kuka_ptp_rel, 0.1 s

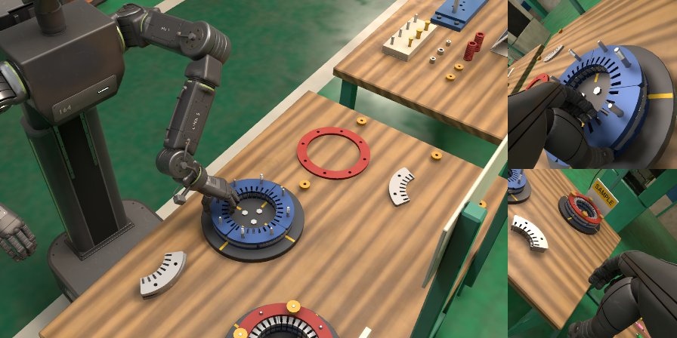R joints 140 88 -123 118 91 -68 14, 454 -360 237, 0 0 -100, 96 29 0, 54, tips 13 6 105, 17 73 105, 4 72 106, -11 72 102, -23 75 92. L joints 108 7 -132 89 80 -75 134, 557 83 51, 0 0 -100, -62 -78 0, 40, tips 12 -13 104, 17 -66 105, 3 -66 105, -10 -68 103, -23 -68 92. Torso joints 714. Base. Camera 1290 -482 1172, -50 47 -72, 69 72 -1

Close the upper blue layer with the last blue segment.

L: GRIP(25.6)
